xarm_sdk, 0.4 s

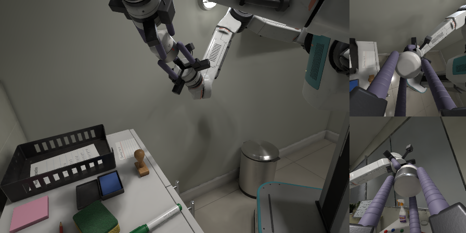R 571 342 344, 21 74 64, 67 -59 46, 61. L 577 371 369, 13 -79 -61, -64 -53 56, 60. Camera 368 868 407, 32 -85 -42, -95 -32 -7
right.set_servo_cartesian([570.8, 342.2, 344.3, 35.7, -37.9, -155.1])
right.set_gripper_position(445)
left.set_servo_cartesian([576.7, 371.3, 369.0, 137.4, -34.6, -22.5])
left.set_gripper_position(437)

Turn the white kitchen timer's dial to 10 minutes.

right.set_servo_cartesian([569.2, 342.5, 345.0, 35.1, -38.1, -154.7])
right.set_gripper_position(732)
left.set_servo_cartesian([577.3, 371.8, 368.7, 137.6, -34.8, -22.4])
left.set_gripper_position(366)
